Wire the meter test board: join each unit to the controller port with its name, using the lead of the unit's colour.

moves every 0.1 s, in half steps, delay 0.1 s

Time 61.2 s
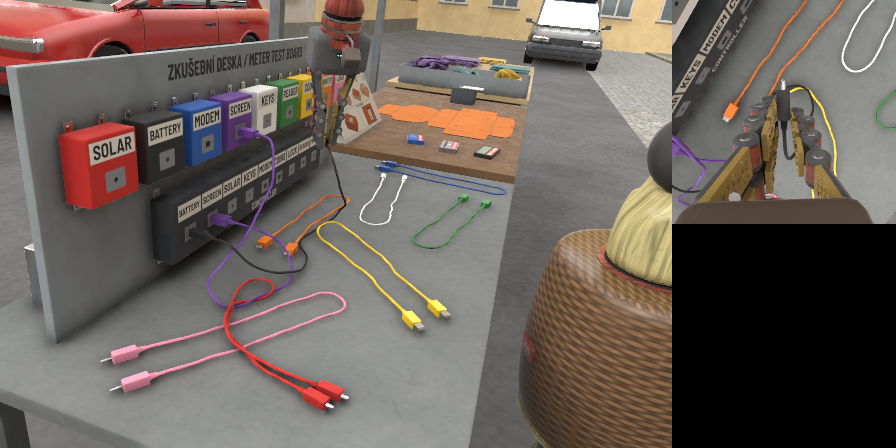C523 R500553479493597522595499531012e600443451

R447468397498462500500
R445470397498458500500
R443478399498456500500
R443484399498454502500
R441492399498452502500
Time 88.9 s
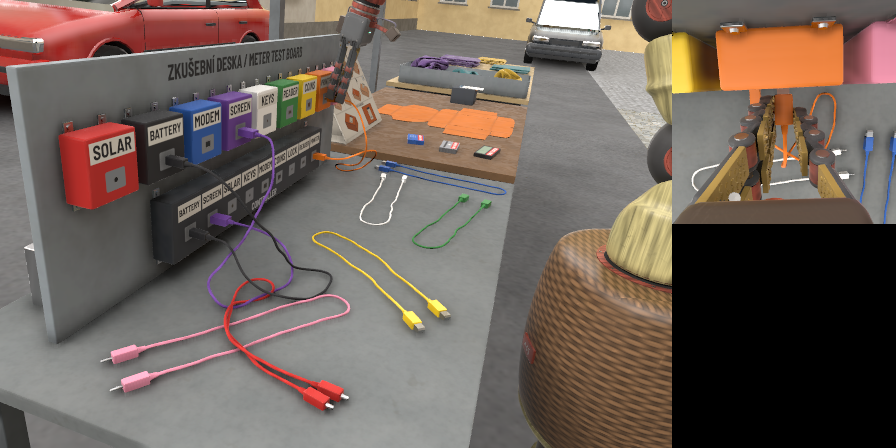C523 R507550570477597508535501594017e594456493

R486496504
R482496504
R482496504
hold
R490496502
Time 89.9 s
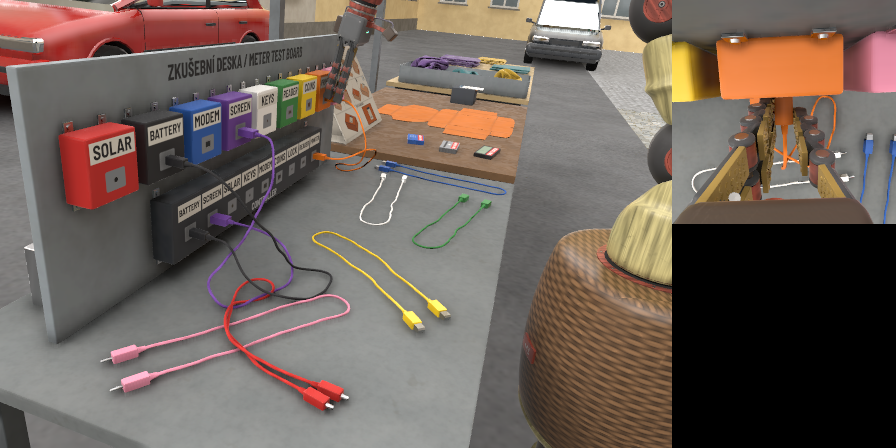C523 R505550571477597508535500594017e593457493

R504494496
hold
hold
R504494496500500500523
hold
hold
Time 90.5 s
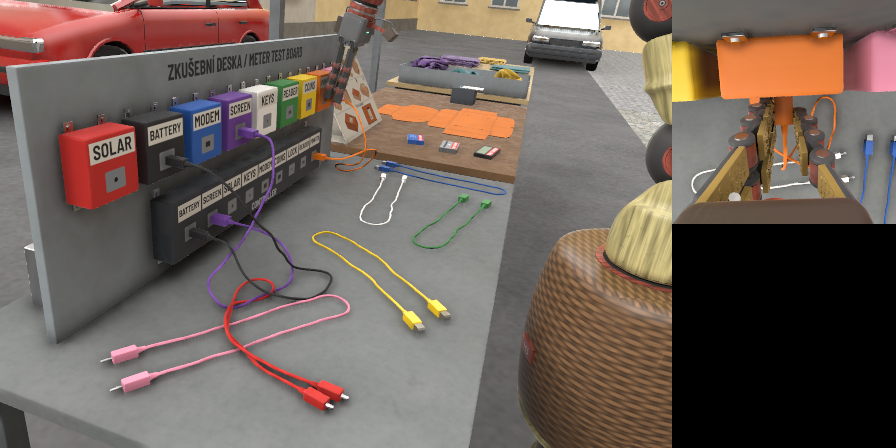C523 R505550571477597508535500594017e594456493

hold
hold
hold
hold
hold
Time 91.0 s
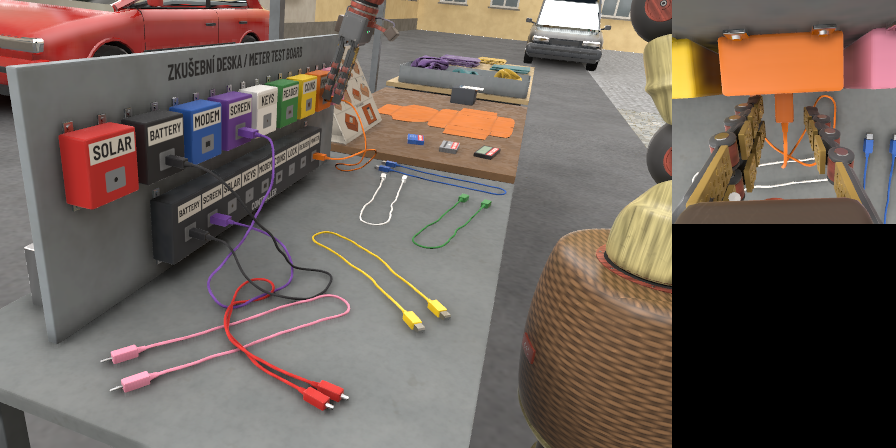C523 R506549571477597508535500594040e594456493

R504492498
R510474496
R518456498500508500500
R532452510500524500500
R546468525500540500500
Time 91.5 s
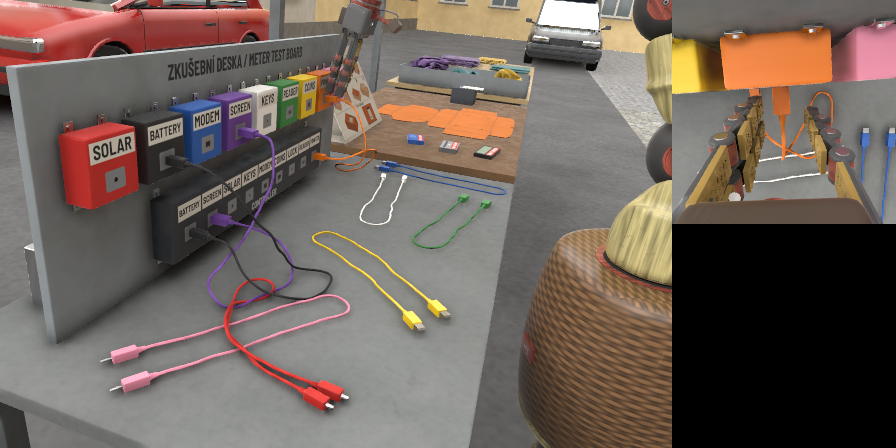C523 R508544571477597509539500592040e596455491

R556492535500552500500
R562516537500560498500
R564542531500562498500
R560558523500564498500
R558572513500564498500
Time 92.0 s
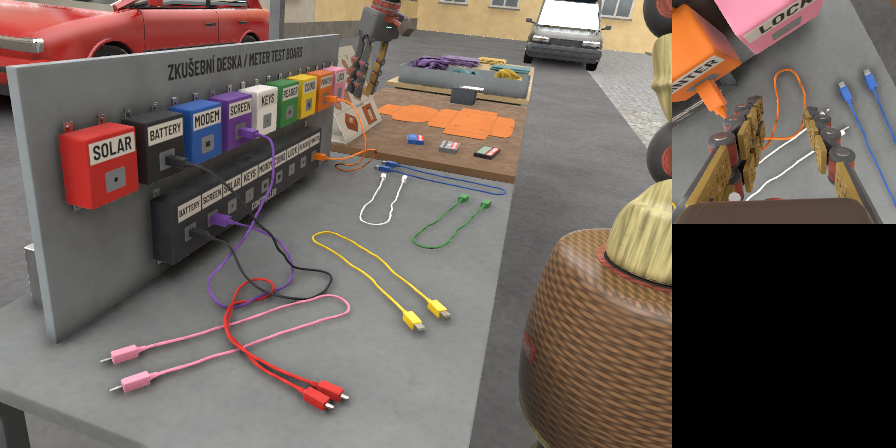C523 R523548580485597518579501561040e600452491

R556582501500564498500
R550586493502564498500
R542580488502562498500
R532564488500558500500
R526546494500552500500
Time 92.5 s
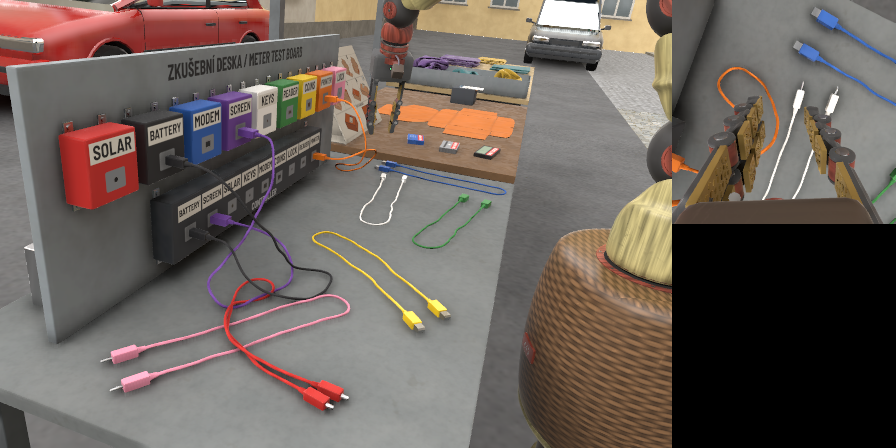C523 R536570580499597523600500507040e599456493

R520538498500542500500
R514532502500532500500
R508526502500520500500
R504520500
R502510496500502500500
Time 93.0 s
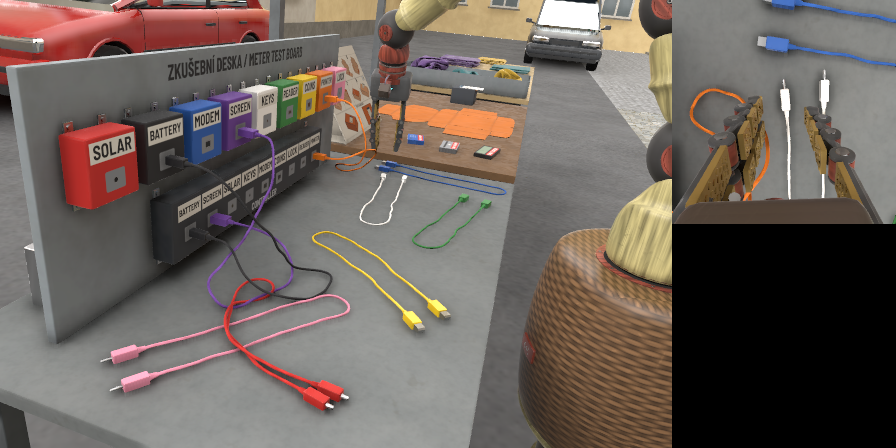C523 R539580580505597522597500476040e596460496

hold
R502494498
hold
hold
R502510498500500500479
R502524498500498500500
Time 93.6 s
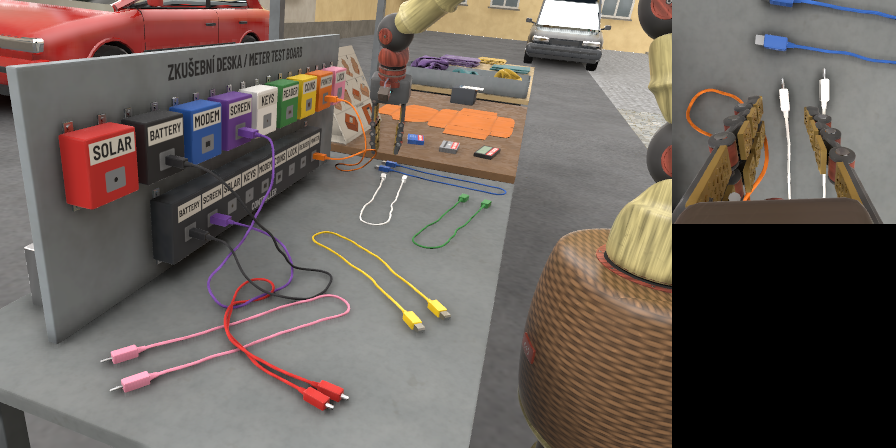C523 R539581580506597522597500476040e596461497

R502532498
R502528498500498500500
R504528498
R504528498500498500500
R504530498
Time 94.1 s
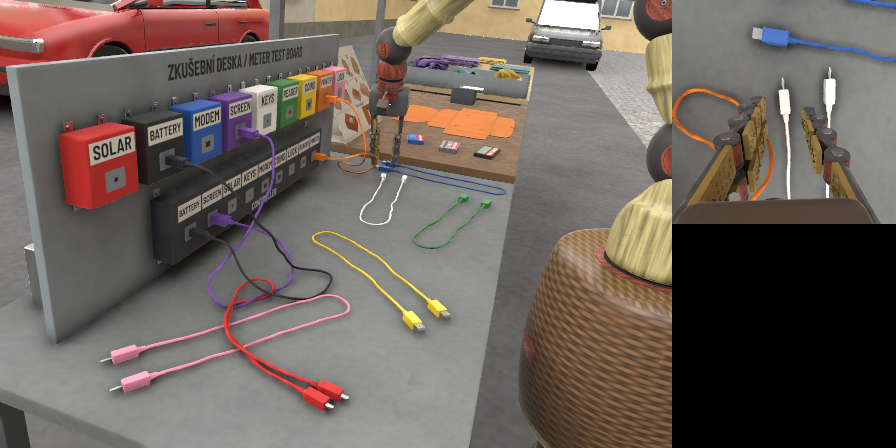C523 R540589580506597522597499477031e594464499

R502530498502498502500
R502530498
R502526498500498500500
R502518498
R500510498
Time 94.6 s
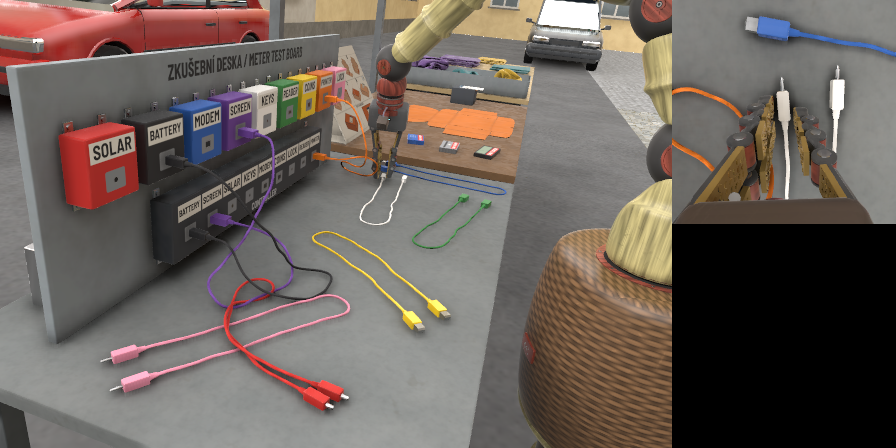C523 R540598580505597522598500479019e592468501

R502502496
R502500496
hold
hold
R502500498500500500490
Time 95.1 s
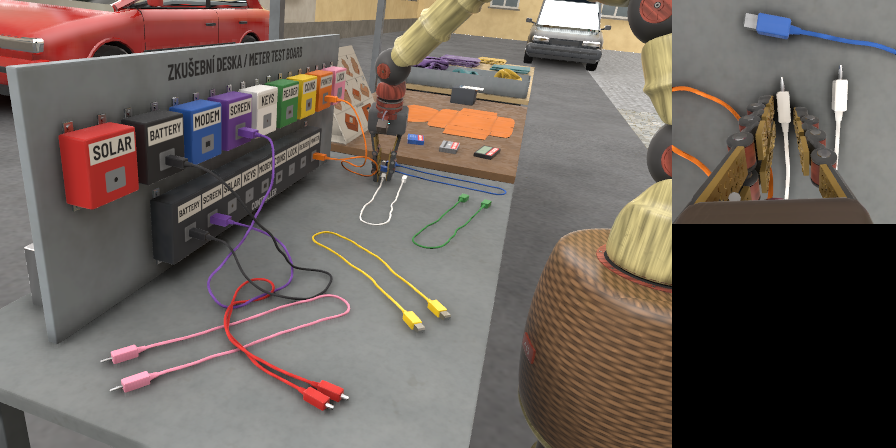C523 R540600580505597522598500479019e591469502

hold
hold
hold
hold
hold
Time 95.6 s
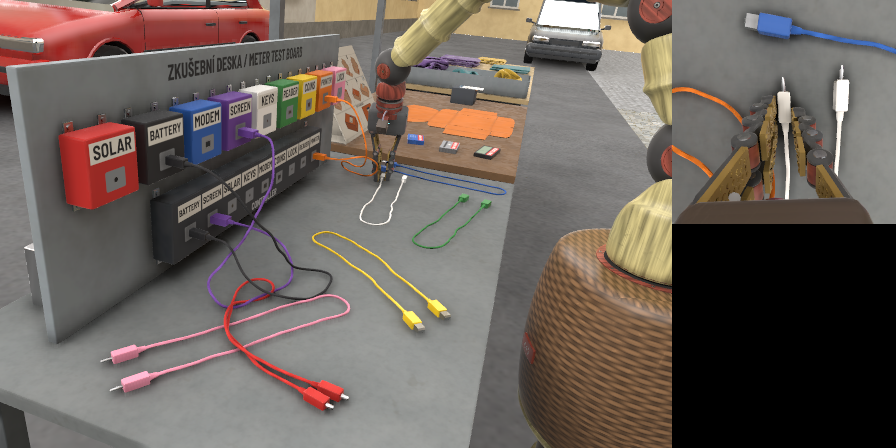C523 R540600580505597522598500479012e591469502

hold
hold
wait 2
R504478496
R506454494500498500500
R516426492502490502500
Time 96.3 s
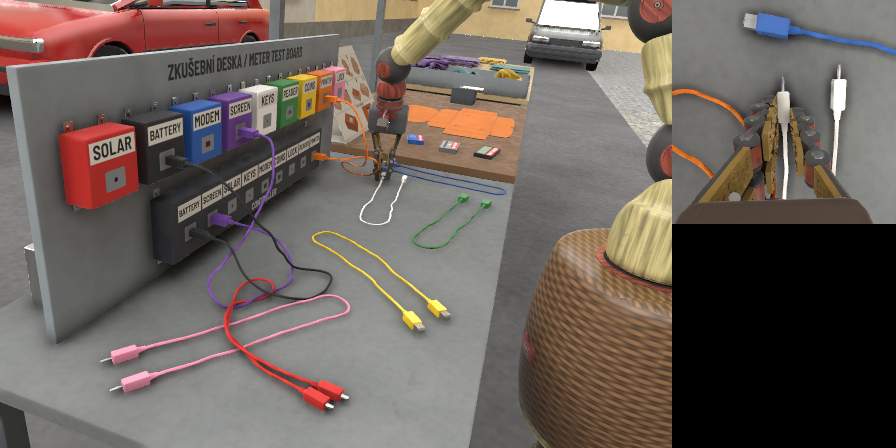C523 R540598580505597522598500479011e592468502

R532414484500482502500
R542404472500474504500
R542402458500466506500
R533408438500458508500
R515420418498452508500
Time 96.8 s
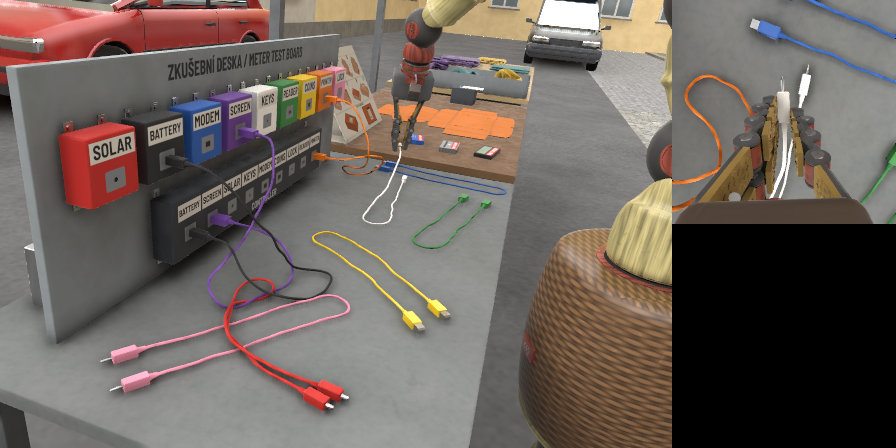C523 R549575573495597523600504502011e605453490

R491442402496450506500
R471462394496452506500
R455482392496454506500
R447490391494458506500
R443496393494460506500
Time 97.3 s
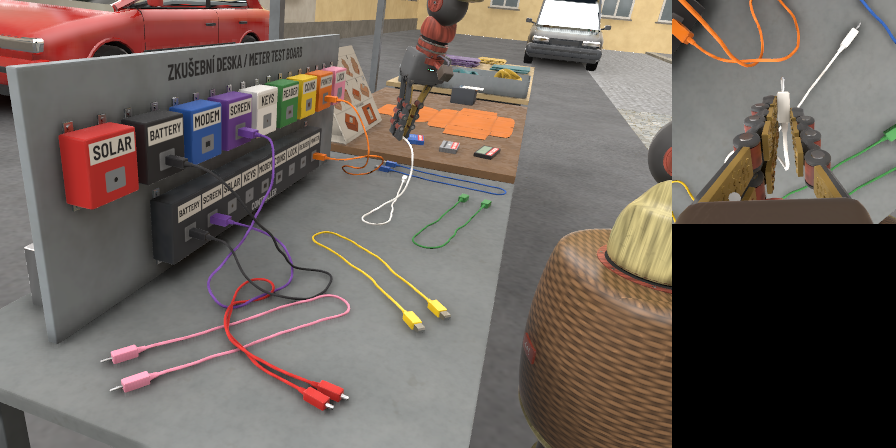C523 R543564547481597517589510544011e617443472

R441500393494462506500
R439504395494462506500
R439506395494464506500
R437506395494466506500
R435506395492466506500
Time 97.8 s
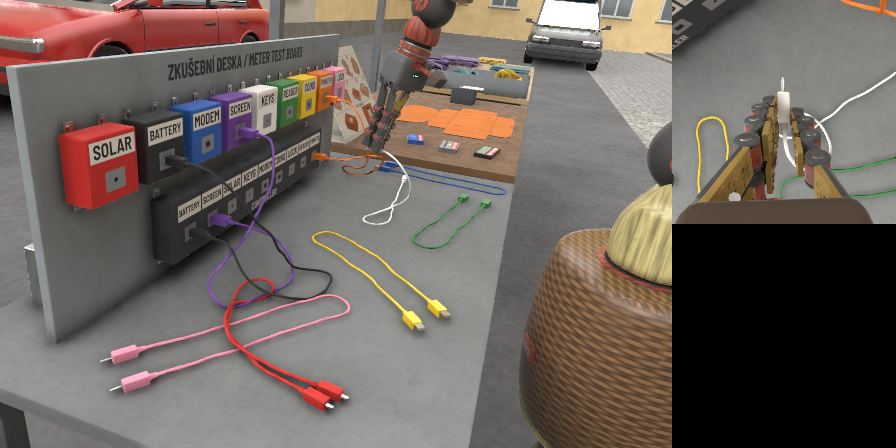C523 R526565519473596505569516570011e616442464

R435504397492464504500
R433504399494464504500
R431506401494464504500
R425506409492466504500
R411510445492474504500
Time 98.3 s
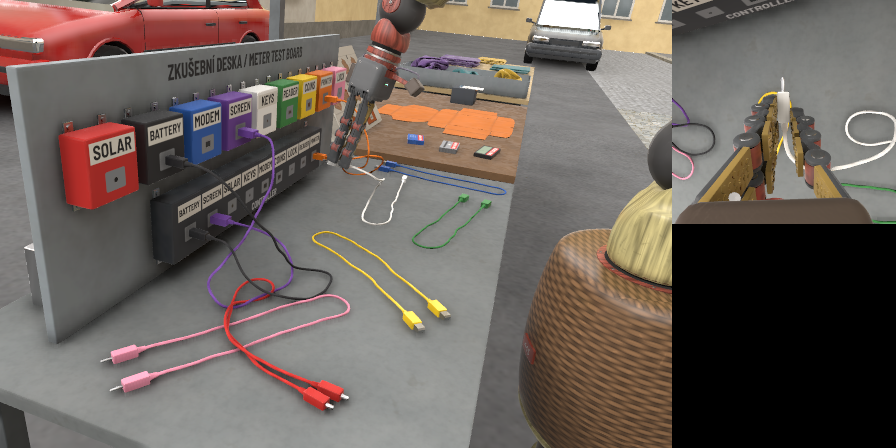C523 R508567493471595492543521588011e609444461

R398518483496484504500
R400536499496492502500
R412550497
R440554481
R466548470
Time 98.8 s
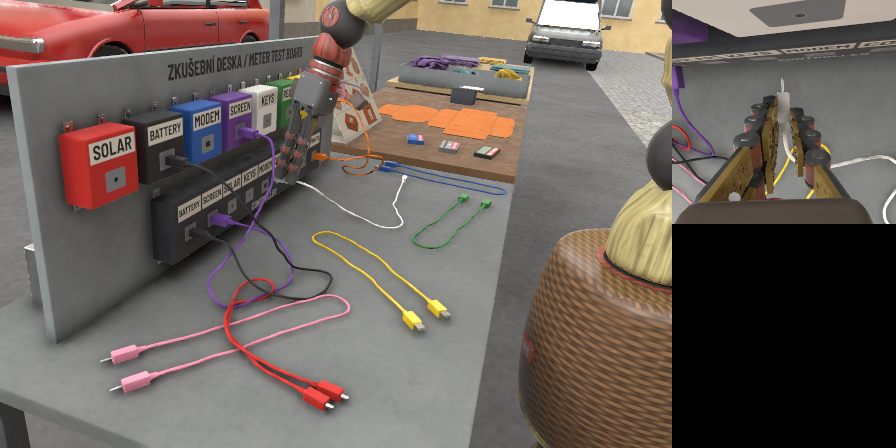C523 R484576488472595485534524591011e588453466

R486532468
R492518474
R498508486
R500502496
hold
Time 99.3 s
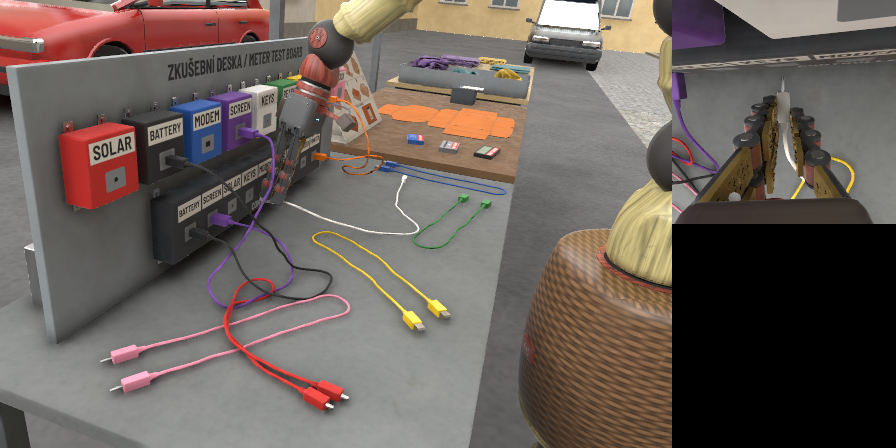C523 R480583482471595485534524591011e582458465

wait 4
R502498502
hold
hold
hold
R498496500502500500494
R494496500502500500494
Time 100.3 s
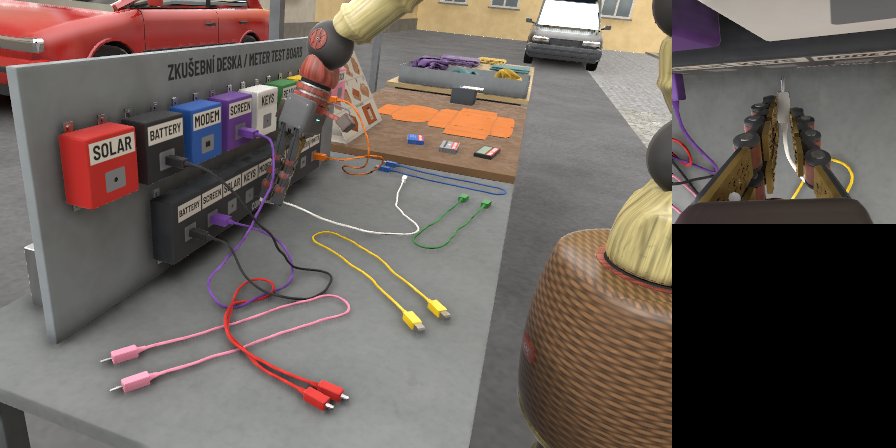C523 R480583483471595485534524591011e582458465

R492496502500500500494
R492496502
R492494504
R492496504
R492496504
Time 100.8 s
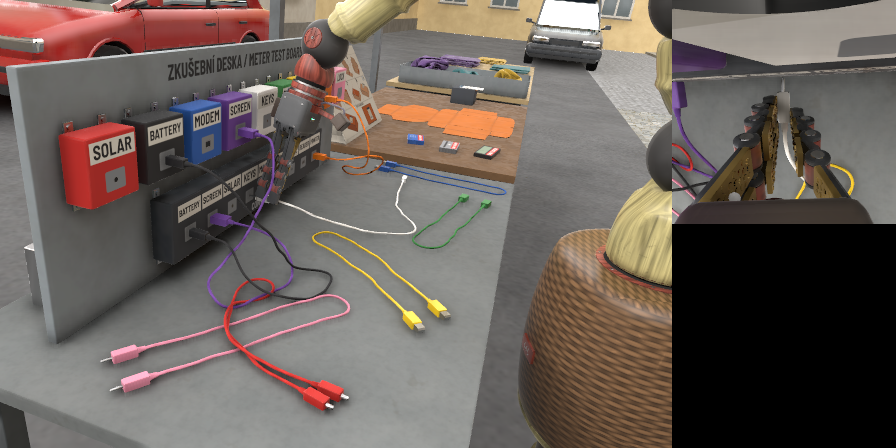C523 R478583484471595486534524591011e580459465

R490496504500500502500
R490496504
R488496504
R488496504
R486496506
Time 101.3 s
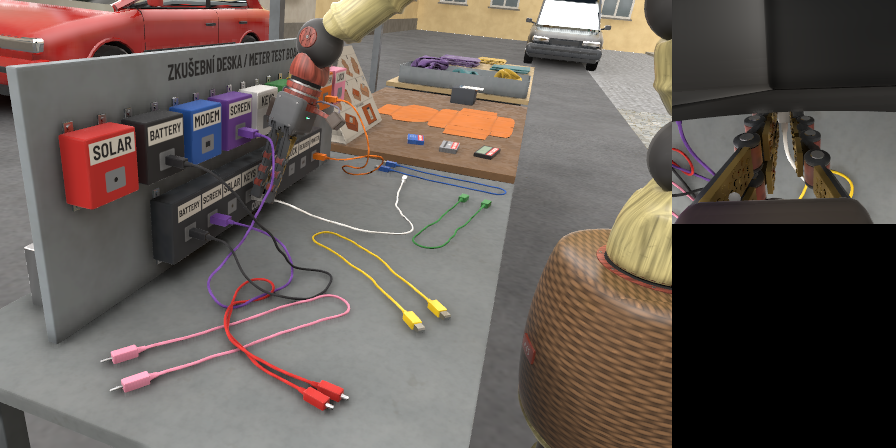C523 R476583484471595485533524591011e579460466

R484496506
R480496508
R480496508
R484496506
hold
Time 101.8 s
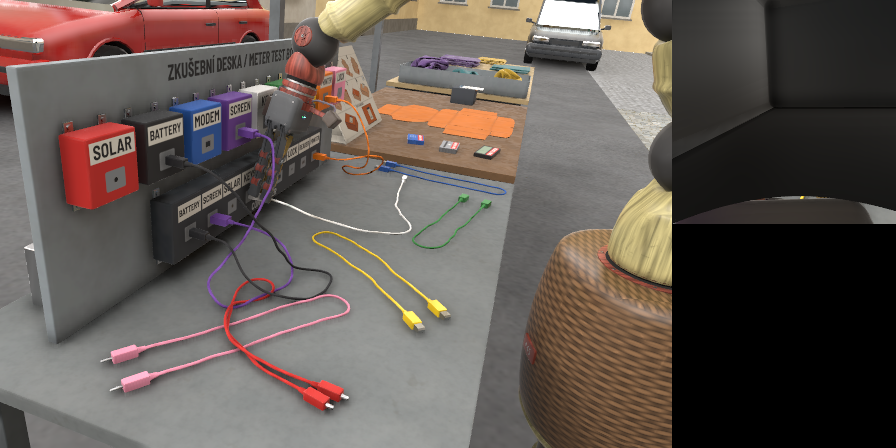C523 R474583485472595485533524591011e577461467

R488496504
R492496502
R496496502
R500496500
R502496500
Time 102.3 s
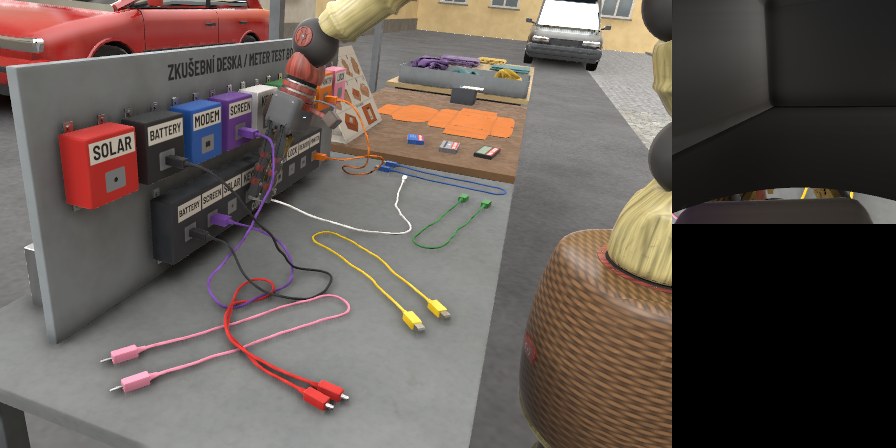C523 R474583485472595485533524591011e577461467

hold
hold
R504496500
hold
hold
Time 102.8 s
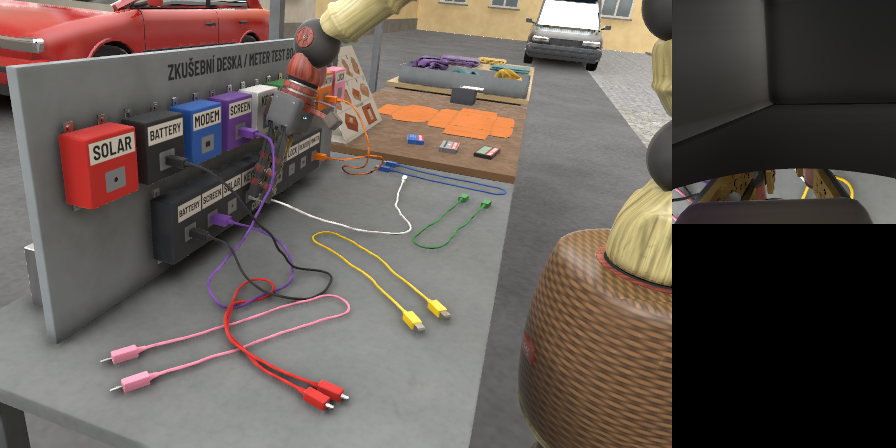C523 R474583485471595485533524591011e578460466

hold
R504494500500500500529
hold
hold
hold
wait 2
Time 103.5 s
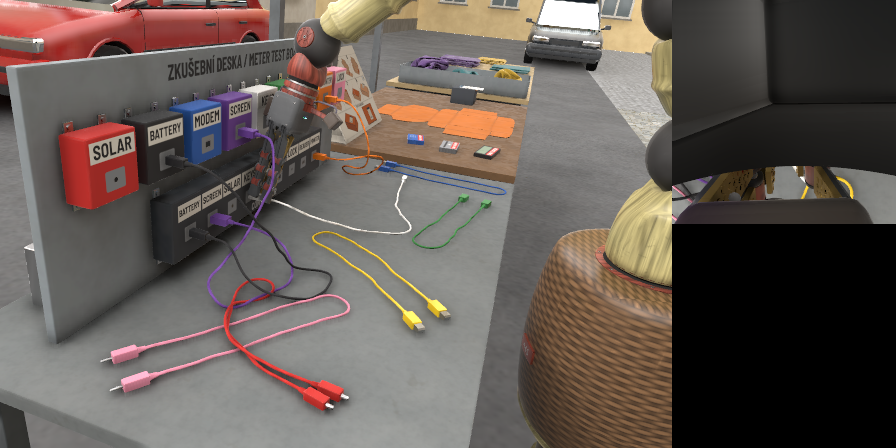C523 R475583485471595485533524591013e579460466

hold
hold
hold
hold
R504494500
R514480502
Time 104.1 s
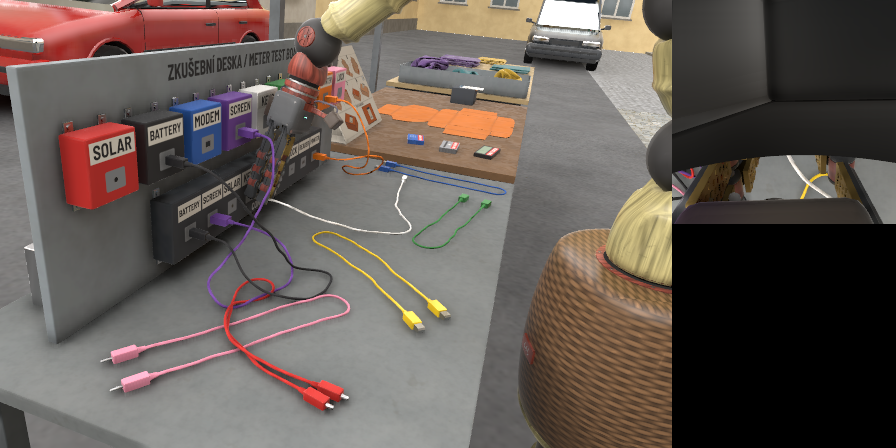C523 R475583485471595485533524591040e579460466

R530466506500496500500
R548450517502488500500
R568446525502478500500
R588444525502462500500
R600448515504448498500
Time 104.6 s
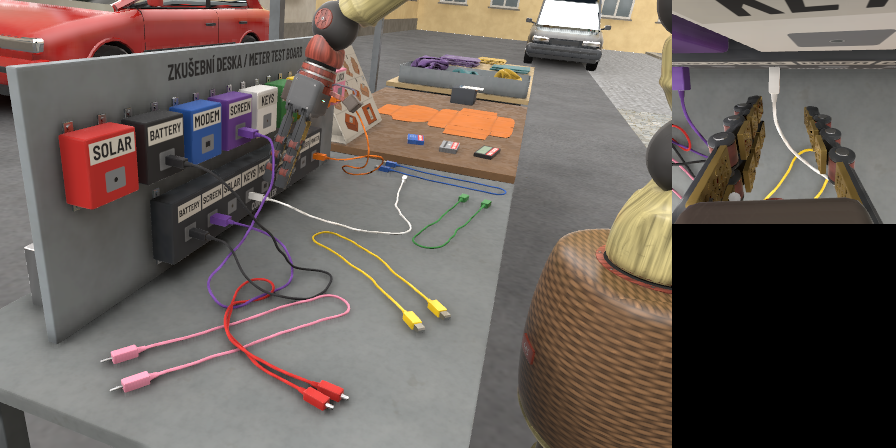C523 R484574488472595484525523594040e588454466

R594458491506440498500
R582472465506436498500
R569484445504434498500
R559488431504436500500
R549494417504436500500
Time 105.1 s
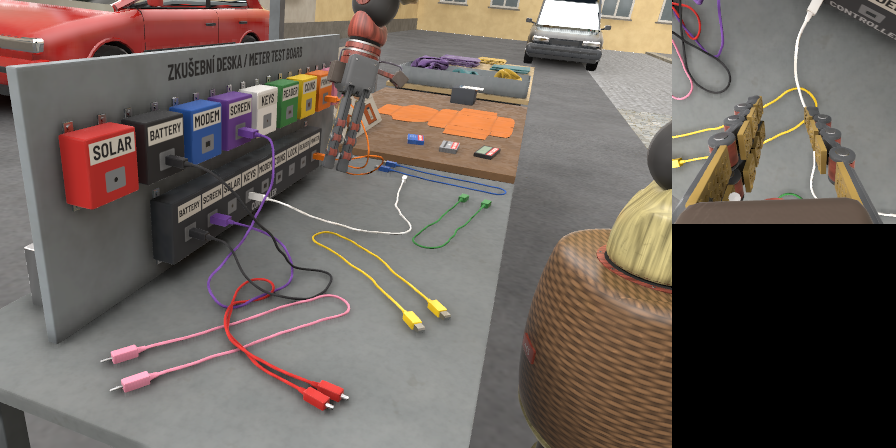C523 R507565484482596476473519595040e602446463

R541498406504436500500
R533504400504436502500
R525506396502436502500
R521508394502436502500
R513508392502436504500
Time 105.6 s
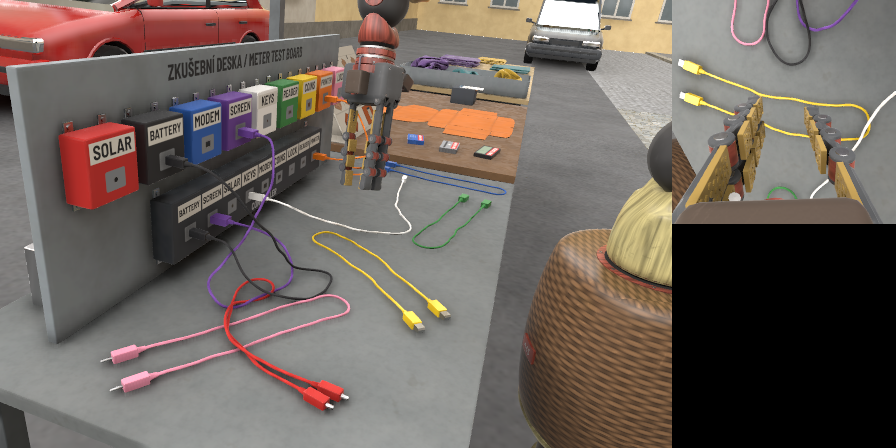C523 R517565459496597474425514564040e606444454

R509510388500436504500
R505514386498436504500
R499516386498438506500
R495518388498438506500
R491518390498438506500
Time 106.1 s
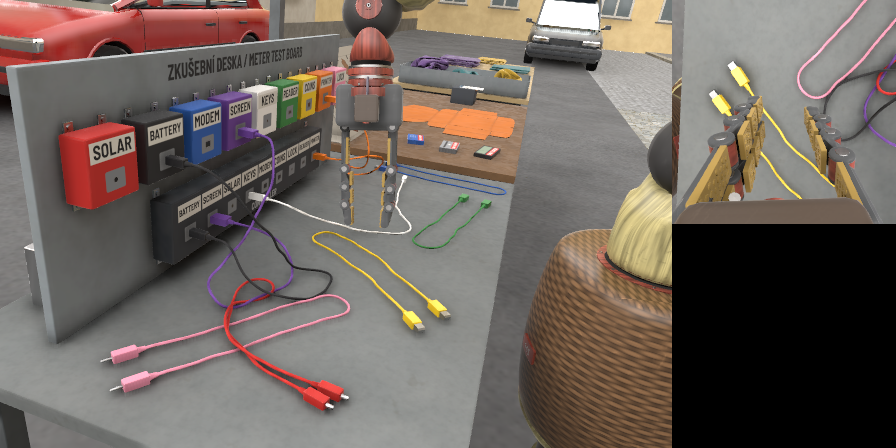C523 R518569429507597477401510511040e602446445

R485520392496438504500
R481520394496438504500
R479522396496436506500
R475524402494436506500
R471526410494440504500
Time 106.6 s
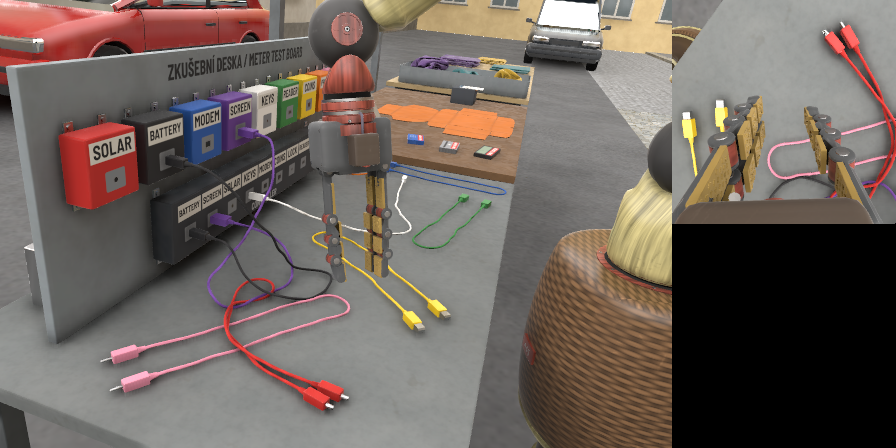C523 R513576399515597483411506454040e590452432

R469526422494444504500
R471528436494448504500
R474530456494458504500
R480528472496468502500
R490524486496480502500
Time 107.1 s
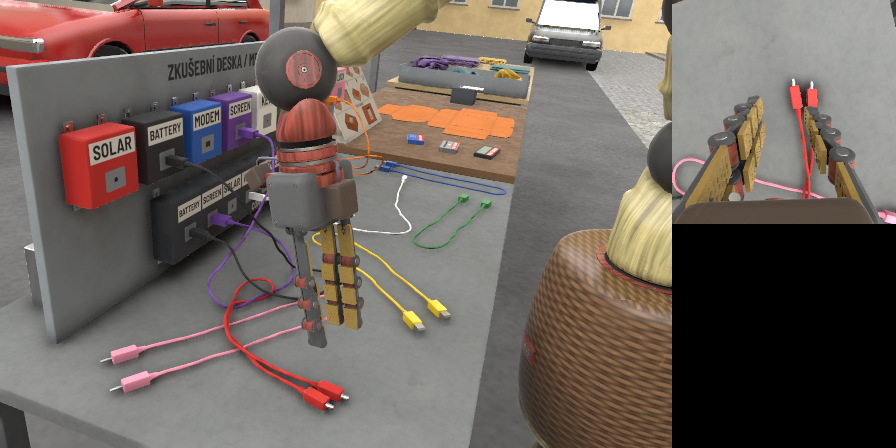C523 R505584379520597489445502417040e577463420

R496520494498488502500
R500510500
hold
R502496502
hold
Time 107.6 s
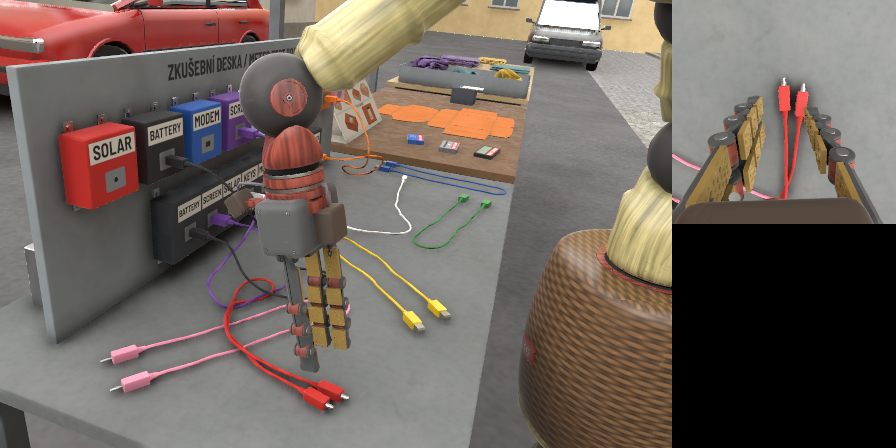C523 R504589377520597490454500411040e574467417

hold
hold
R502496504
hold
hold
hold
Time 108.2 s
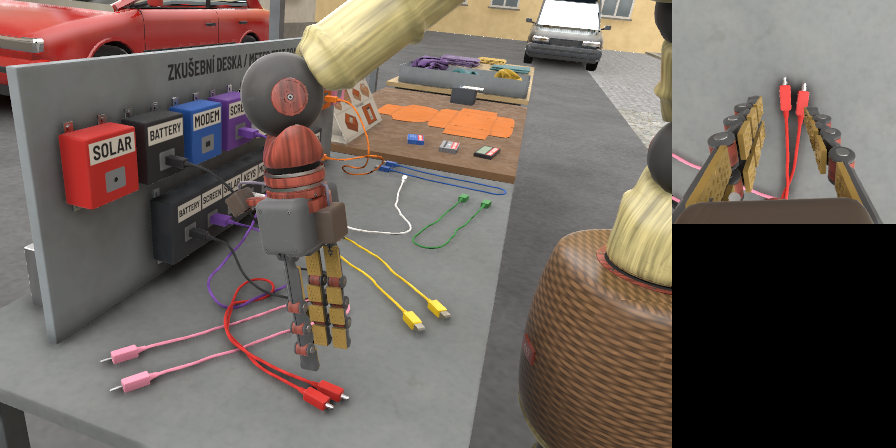C523 R504589377520597490454500411040e574467417

R514500494500500500480
R526504488
R532506484
R532506484
R532506484500498500500
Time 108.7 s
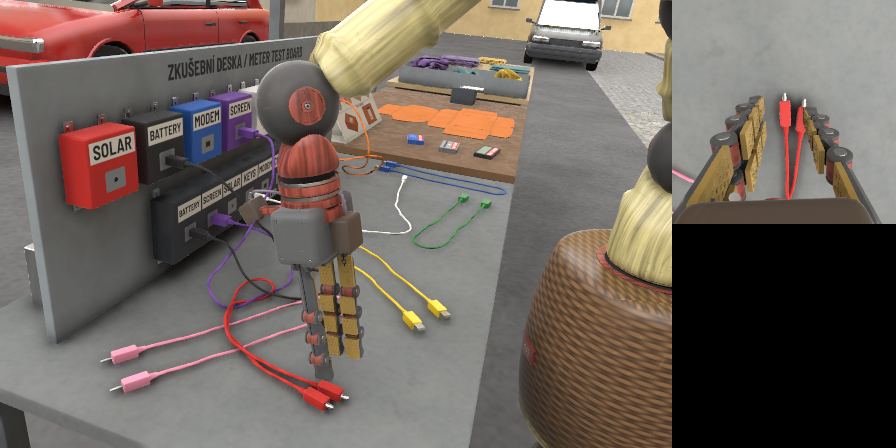C523 R508590375520597490454500411034e576466416

R530508484
R526514488
R520520492
R510526496
R502528502
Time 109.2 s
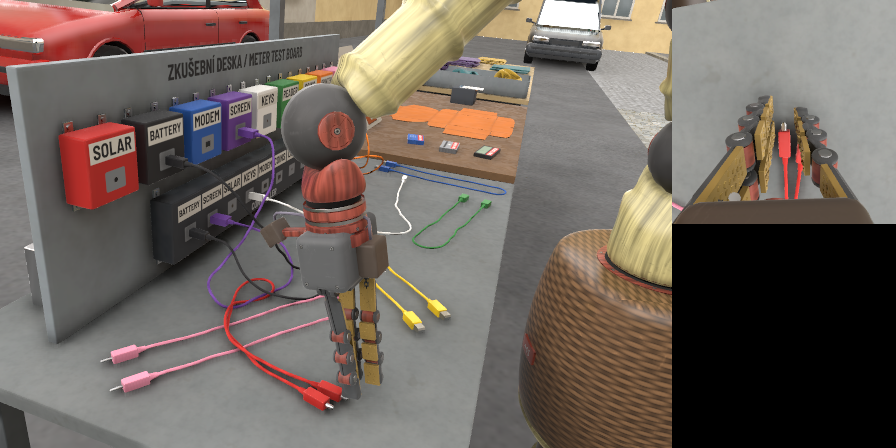C523 R515595371520597490455501411020e578466414

R490520508
R478508514
R472498518
R470496518
R470496518
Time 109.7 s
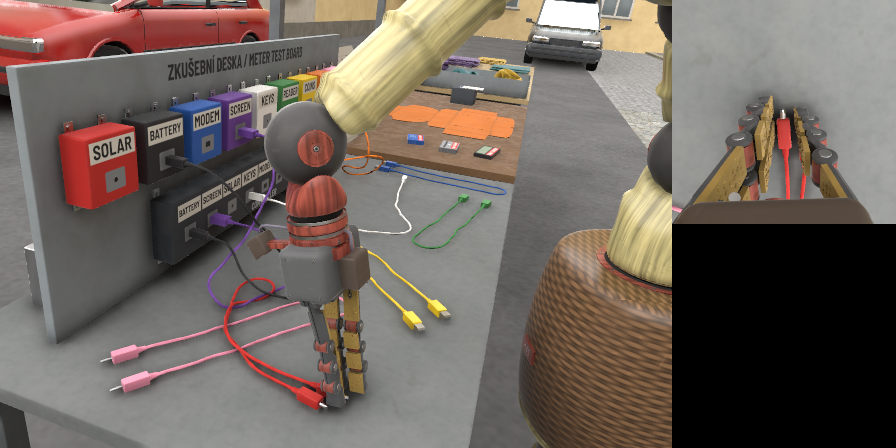C523 R510599373520597490455500411020e574469414

R472498518
R482498512
R494496506
R500494502
hold
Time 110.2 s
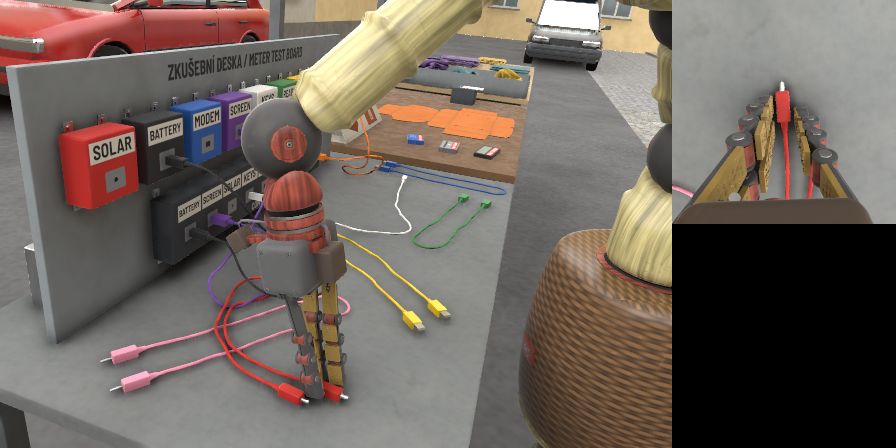C523 R504599376521597490455501411020e570472415

hold
R502500500
R502502498498498500500
R502502498
hold
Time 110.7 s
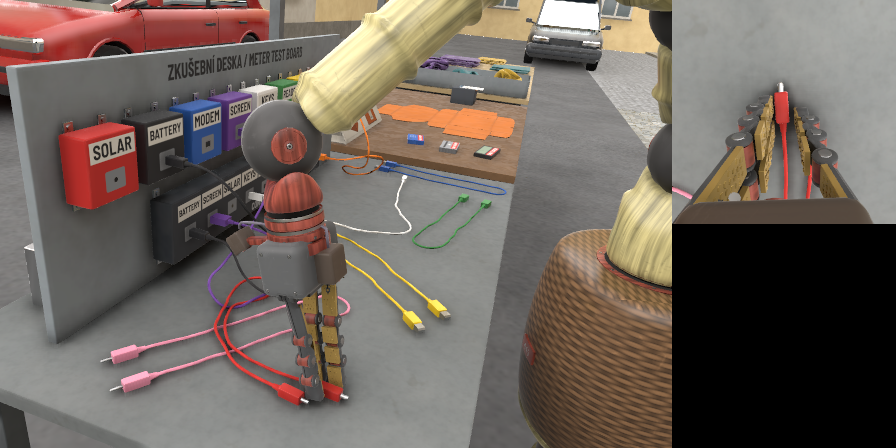C523 R504600376521597490455500411020e570472415

hold
R502498502500500502489
hold
R502498502500500500500
hold
hold
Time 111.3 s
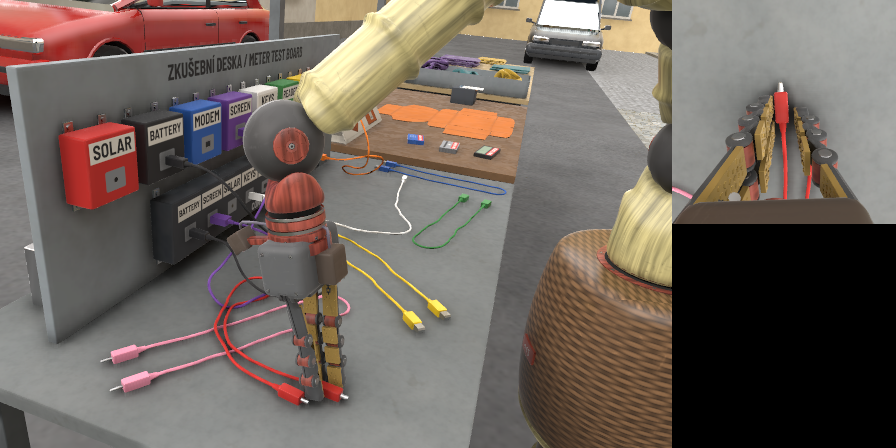C523 R504600376520597490455500411020e570472415

hold
hold
hold
hold
hold
R502476502
